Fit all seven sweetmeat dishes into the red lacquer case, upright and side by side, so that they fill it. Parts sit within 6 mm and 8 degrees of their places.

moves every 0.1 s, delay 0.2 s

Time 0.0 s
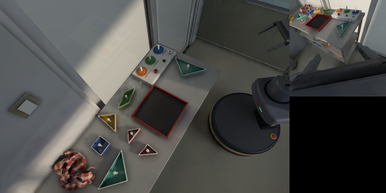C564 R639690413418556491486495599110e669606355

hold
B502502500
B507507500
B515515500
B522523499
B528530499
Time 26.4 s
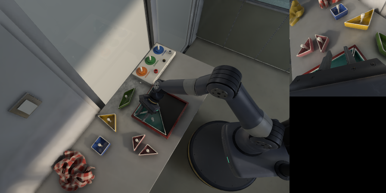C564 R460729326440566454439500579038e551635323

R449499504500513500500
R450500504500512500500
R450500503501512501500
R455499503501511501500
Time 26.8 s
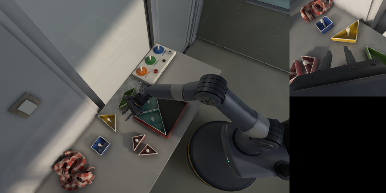C564 R438729328433566466455501589038e542645321

R462499503500510501500
R473499502500508501500
R483499502500505501500
R492499501
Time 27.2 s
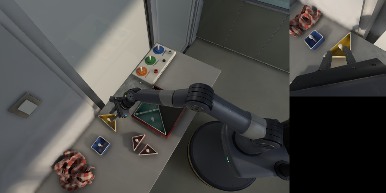C564 R421729329429566476468500595038e535654318

hold
hold
R500500500
R497505499
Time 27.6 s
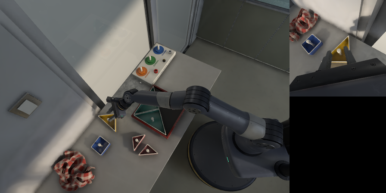C564 R419729330428566477469500595038e534656318

R494512497
R492518496
R491519496
R493515497
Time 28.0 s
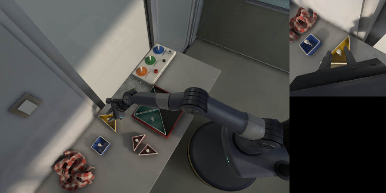C564 R416734329428566477469500595038e531661318

R496509498500500500462
R498504499
hold
R500499500
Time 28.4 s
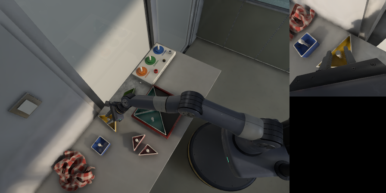C564 R413739328428566477469500595028e529667318

hold
hold
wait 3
R501491500
R502482500
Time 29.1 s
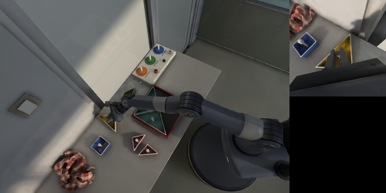C564 R413739328428566477469500595015e529667318

R507470501500501500500
R515463503500503500500
R528463507500505500500
R539471510500506500500
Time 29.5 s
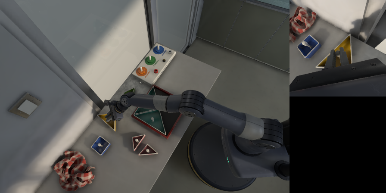C564 R415730328428566478470500596015e533658317

R546482511500507500500
R550490510500508500500
R551496510500508500500
R552498511500509500500
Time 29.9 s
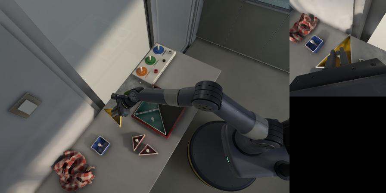C564 R432720332426566485480500598015e546638315

R552500510500509499500
R553500510500510499500
R552500511500510499500
R553500511500510499500
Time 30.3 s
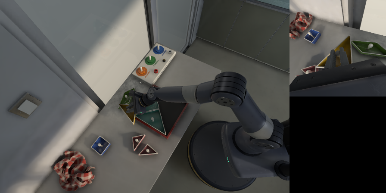C564 R454719336425566495494500600015e559625314

R553500512500509499500
R552500511500509499500
R551500511499509499500
R552500510499509500500
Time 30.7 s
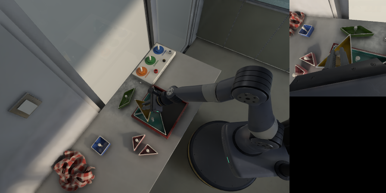C564 R479719341425566507510500600015e572617311

R552500510500509500500
R552500510500510500500
R552502510500510500500
R548505510501509501500
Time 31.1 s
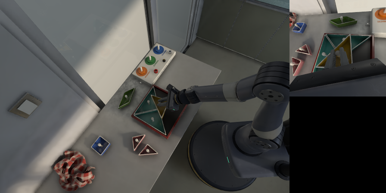C564 R499719344427566516522501598015e585611309

R537512508501507500500
R525518506500505500500
R512517503
R503512501
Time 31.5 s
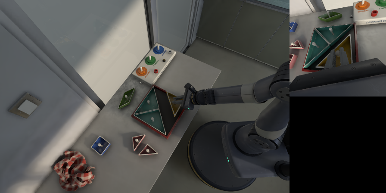C564 R518723348429566525534500594015e589610310

R500506500
hold
hold
hold
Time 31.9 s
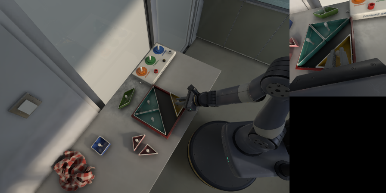C564 R519727348429566526535500594015e586611312

hold
hold
R499499500
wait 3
R500501500
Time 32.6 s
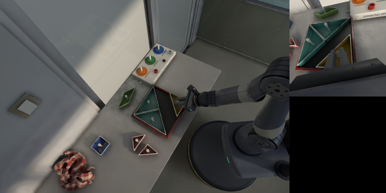C564 R519727348429566526535500594015e586611312

R499502500501501500500
R499503500
R500504500
R500505500
R500505500
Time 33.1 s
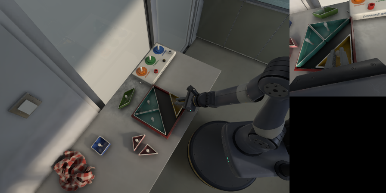C564 R519729348429565527536500593015e584612313

R500505500
R501505500
R501505500
R500505500
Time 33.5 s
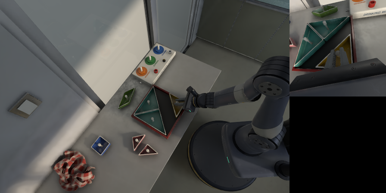C564 R519731349429565527536500593015e581614315

R501505500
R502504500
R504504500
R504504500
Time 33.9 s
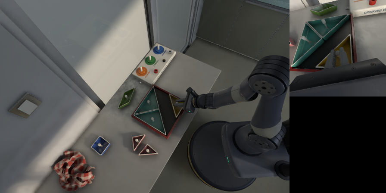C564 R519733349429565527536499593015e579615317

R503504500
R502504500
R501504500
hold
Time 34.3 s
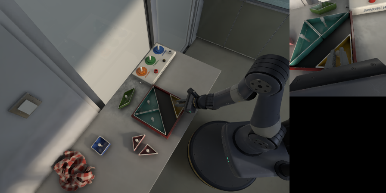C564 R520735349429565527536499593015e578616319

R500501500
hold
hold
hold
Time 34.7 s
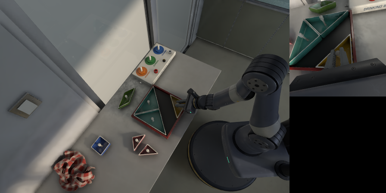C564 R520737349429565527536499593015e577617320

R500500500500500500512
hold
hold
hold
R501496500
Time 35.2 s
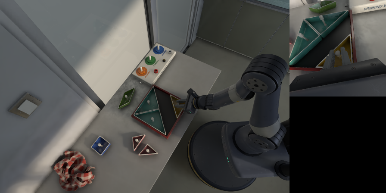C564 R520737349429565527536499593027e577617320

R501490500
R496484497499501499512
R488480490496502498500
R480483482493502496500
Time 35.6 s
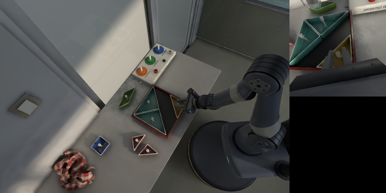C564 R520734349430566527536500593027e580614316

R475491479492504494500
R475497481493505493500
R481500485496504494500
R486500488498504495500
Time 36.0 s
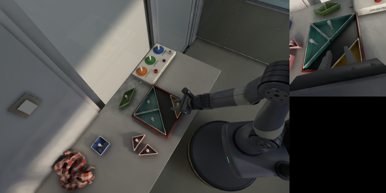C564 R511728341435573523541507591039e582611307

R488500488498503496500
R488500489499504496500
R488500490501505497500
R487500489502506498500e490503491
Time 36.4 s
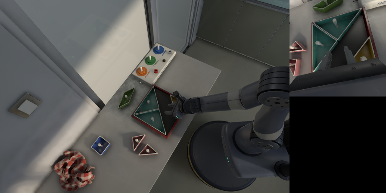C564 R504728336442578524546507588039e579612304

R487500486503506498500
R481499482504509498500
R477501477505511499500
R473499471507513503500
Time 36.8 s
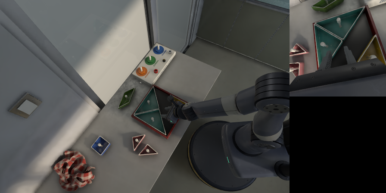C564 R498729330449580530554502584039e574614299

R469499467508514505500
R466499464508514507500
R466499463507514508500
R465499462505514507500
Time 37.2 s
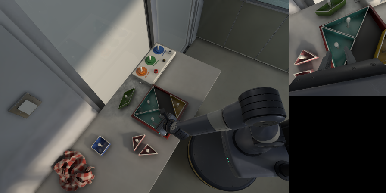C564 R485729317454574548569497572039e562620288

R464499462503513505500
R468500467501512503500
R472500472500510502500
R480500479500507501500
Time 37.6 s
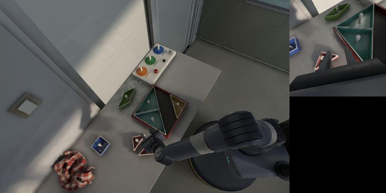C564 R469728301459567562583499556039e550631276

R487500486500505500500
R494499494
hold
hold
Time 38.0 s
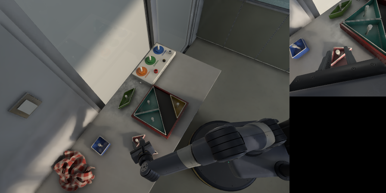C564 R461729292465567566588499547039e544637272

hold
hold
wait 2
R502498502
hold
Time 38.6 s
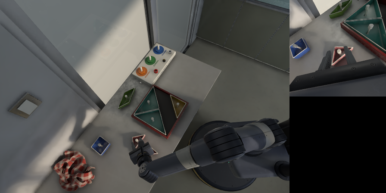C564 R461729293465567566588499547039e545637272

hold
hold
R499506502
R497514505500501501500
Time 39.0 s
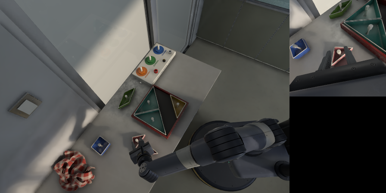C564 R461728293465567566588500547039e545637272

R495518508
R495519508499501500500
R497515507
R499509505500500500461
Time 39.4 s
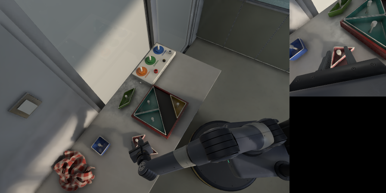C564 R459736295466567566589500546039e541642273

R499504503
hold
hold
R501499501
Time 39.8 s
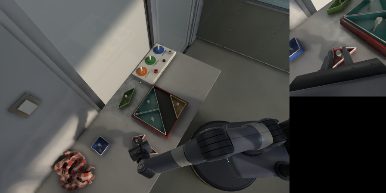C564 R458739297466567566589500546020e539644273

hold
hold
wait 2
R501491501
R502481502
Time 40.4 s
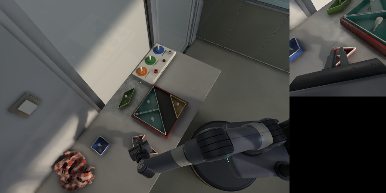C564 R458739297466567566589500546015e539644273

R505469506500496500500
R508463511500491500500
R511466518500486500500
R514476523500483500500
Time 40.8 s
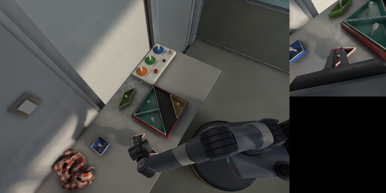C564 R459729298463567565587500550015e546635276

R516485525500482500500
R516491523500482499500
R516495523499481498500
R515498523499481498500
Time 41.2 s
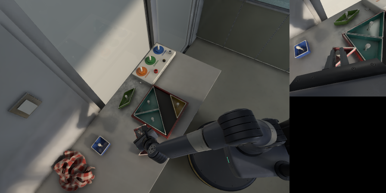C564 R465720308448567553572500570015e558623285

R515499522499481499500
R515499521498481498500
R516499522498482498500
R516500522499482499500
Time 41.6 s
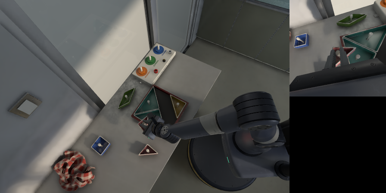C564 R472720317436569535548499588015e567617295

R516500521499481500500
R516499521499481500500
R516500521499482501500
R517500522500481502500
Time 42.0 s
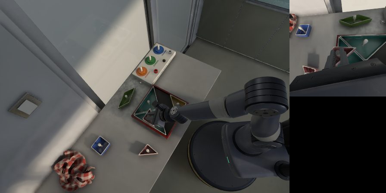C564 R479719326430570515522500598015e573615304

R517499522500481502500
R517499521499481502500
R518500521499481502500
R519500522500482502500
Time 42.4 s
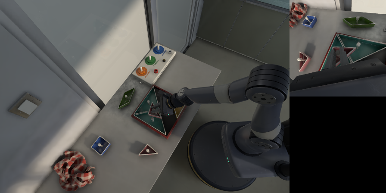C564 R486719336427568495493500600015e576615313

R519500522500482501500
R519503522500482501500
R517511520500484501500
R514517515500487501500
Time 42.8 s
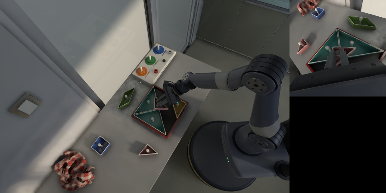C564 R495720345430566475466500594015e577619324

R508517508500493500500
R503512503
R500506499
R500501499500500500500
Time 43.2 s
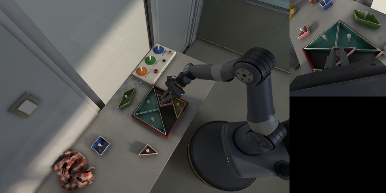C564 R500726351434566464452499587015e574624332

hold
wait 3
R500500499
R500500498
hold
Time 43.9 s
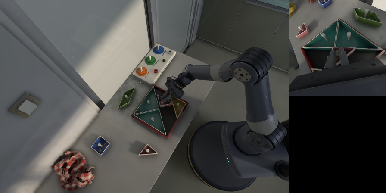C564 R500727351434566464452499588015e574624332

hold
hold
R500500500500499500500
R500501500
R500503500
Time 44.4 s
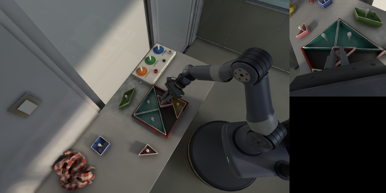C564 R499728350434566464451499587015e574624332

R500504500
R500505500
R500505500
R501505499
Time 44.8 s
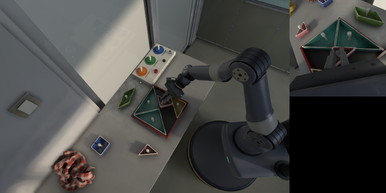C564 R499729351434566463451500587015e573625333

R501505499
R501505500
R500505500
R500505499
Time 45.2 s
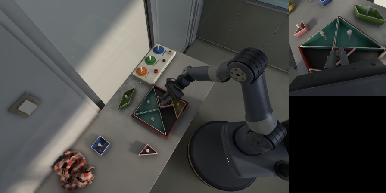C564 R499732350434566463451499587015e572626335

R499505499
R498504499
R498504499
R499504499
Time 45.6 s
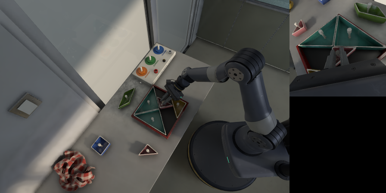C564 R499734350434566463451499587015e570628336

R500504500
R500503500
R500503500
R500499500
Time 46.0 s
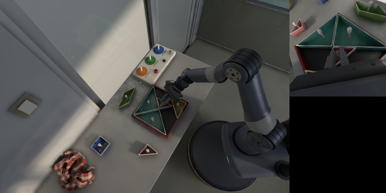C564 R498736350434566463451499587015e569629336

hold
hold
hold
hold
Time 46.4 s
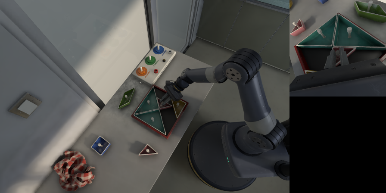C564 R498736350434566463451500587015e570629336

hold
R500500500500500500512
hold
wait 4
R501499500
